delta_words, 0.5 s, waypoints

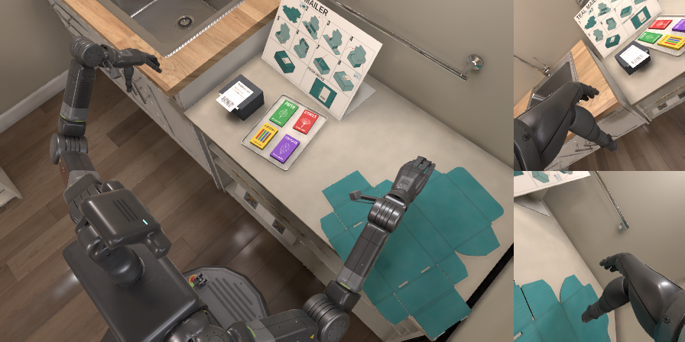R 360 1072 492, 49 83 27, 35 -47 81, 96, tips 15 -12 123, 21 106 124, 4 106 125, -13 107 122, -28 104 102. L -456 987 855, 0 100 0, -74 0 -67, 96, tips 15 12 123, 21 -106 124, 4 -106 125, -13 -107 122, -28 -104 102. Base. Camera 1979, -8 89 45, 100 9 0

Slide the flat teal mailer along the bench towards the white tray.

R left 2 up 1 near 1t500500500i500500500m500500500r500500500l500500500 L left 2 tipaway 0 B503492479
